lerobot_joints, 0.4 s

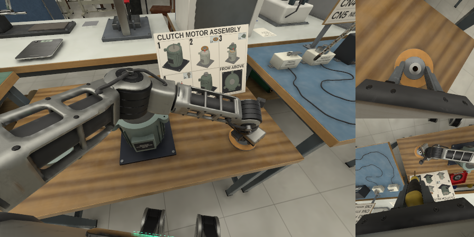R joints 134 54 -86 98 -68 111 -153, 393 -259 473, 29 3 -96, -36 93 -9, 29. L joints 75 -14 -105 67 -117 54 43, 430 -210 25, 28 -33 -90, -76 -65 0, 50. Torso joints 358. Base. Head 6 51. Camera 116 8 485, 63 7 -78, 11 -99 0
{"right_j1.pos": 134.0, "right_j2.pos": 53.7, "right_j3.pos": -86.1, "right_j4.pos": 97.9, "right_j5.pos": -68.4, "right_j6.pos": 111.4, "right_j7.pos": -152.7, "right_grip.pos": 26, "left_j1.pos": 75.4, "left_j2.pos": -14.3, "left_j3.pos": -105.2, "left_j4.pos": 66.8, "left_j5.pos": -116.8, "left_j6.pos": 54.1, "left_j7.pos": 43.0, "left_grip.pos": 45, "t1.pos": 357.9, "forward.pos": 0.0, "left.pos": 0.0, "turn_left.pos": 0.0, "pan.pos": 6.2, "tilt.pos": 50.9}

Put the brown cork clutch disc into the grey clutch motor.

{"right_j1.pos": 134.0, "right_j2.pos": 53.7, "right_j3.pos": -86.1, "right_j4.pos": 97.9, "right_j5.pos": -68.4, "right_j6.pos": 111.4, "right_j7.pos": -152.7, "right_grip.pos": 0, "left_j1.pos": 75.4, "left_j2.pos": -14.3, "left_j3.pos": -105.2, "left_j4.pos": 66.8, "left_j5.pos": -116.8, "left_j6.pos": 54.0, "left_j7.pos": 43.0, "left_grip.pos": 0, "t1.pos": 357.9, "forward.pos": 0.0, "left.pos": 0.1, "turn_left.pos": 0.0, "pan.pos": 6.2, "tilt.pos": 50.9}
